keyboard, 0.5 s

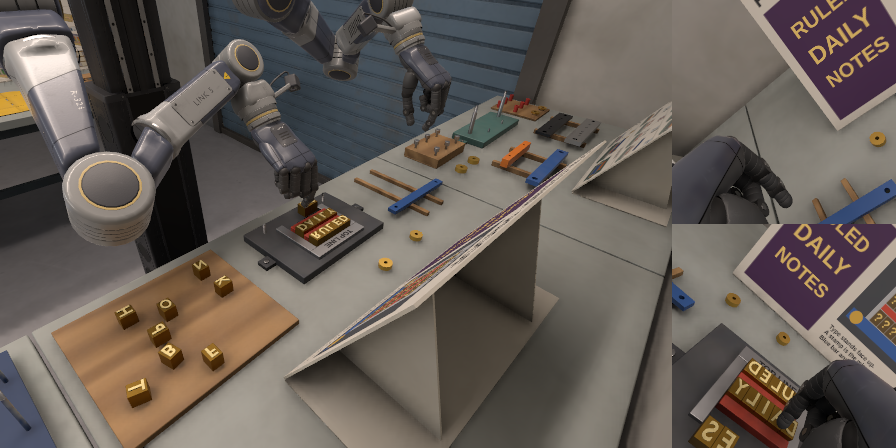R -54 379 600, 1 100 1, 78 0 -62, 14, tips 15 26 124, 15 68 125, 7 43 73, -10 41 65, -21 39 59. L 180 282 745, 0 100 0, -74 0 67, 10, tips 15 -29 124, 15 -64 125, 6 -43 74, -10 -40 66, -21 -39 60. Base. Camera 1305, 3 59 81, 100 -5 0

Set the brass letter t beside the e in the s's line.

R> a47 r1 s109 q21 ring 0 -1 1 L> a1 s1
